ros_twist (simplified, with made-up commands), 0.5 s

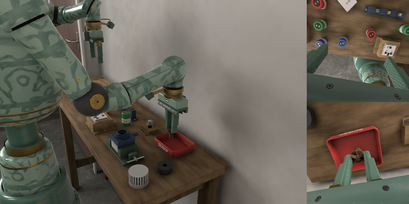R 467 -219 81, -1 0 -100, -8 100 0, 23. L 333 208 255, 1 0 -100, 0 -100 0, 110. Camera 47 -898 510, 42 82 -39, 89 -46 0

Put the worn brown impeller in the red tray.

right_twist: {linear: {x: 0.000, y: -0.001, z: -0.047}, angular: {x: 0.00, y: 0.00, z: 0.01}}
right_gripper: {position: 0.018}
left_twist: {linear: {x: 0.000, y: 0.000, z: 0.000}, angular: {x: 0.00, y: 0.00, z: 0.00}}
left_gripper: {position: 0.110}
